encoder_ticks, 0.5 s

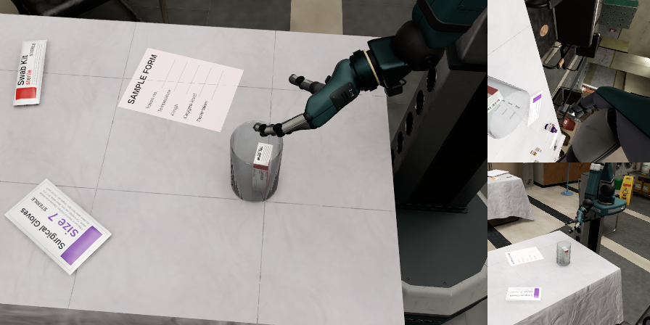R joints 73 23 140 -47 -72, 184 -491 277, -36 -78 -52, 92 -40 -4, 96, tips 15 -12 123, 21 103 125, 4 107 125. Torso joints 712. Camera 721 -520 986, -51 -3 -86, -7 100 1
2875,2314,3639,1513,1231,96,15,-12,123,21,103,125,4,107,125,712

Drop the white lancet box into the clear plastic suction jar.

2874,2219,3663,1638,1230,96,15,-12,123,21,105,124,4,106,125,712
